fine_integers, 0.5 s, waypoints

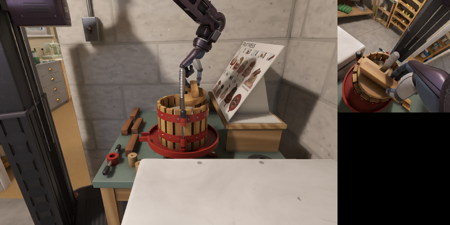R 508 -280 265, 14 -19 -97, -92 34 -20, 17, tips 12 24 104, 20 54 105, 5 54 105, -8 36 47, -18 35 43. Base. Camera 239 -871 423, 27 89 -38, 95 -30 -3
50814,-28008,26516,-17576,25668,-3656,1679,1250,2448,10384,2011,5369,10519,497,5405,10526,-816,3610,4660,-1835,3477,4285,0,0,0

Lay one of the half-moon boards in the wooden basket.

49819,-28565,25181,-16822,24553,-3427,264,1534,5065,9248,1782,3888,9985,461,3934,9889,-834,3453,4805,-1809,3479,4290,3,3,5
